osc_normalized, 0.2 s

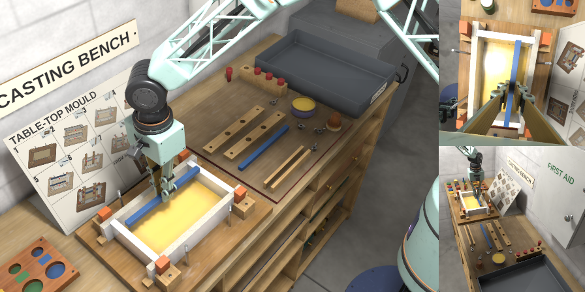R 672 522 124, 0 0 -100, 100 -3 0, 14. Camera 85 977 996, 47 -54 -70, -76 -65 0

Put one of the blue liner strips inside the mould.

[-0.002, -0.006, -0.041, 0.018, 0.008, 0.014, 0.90]
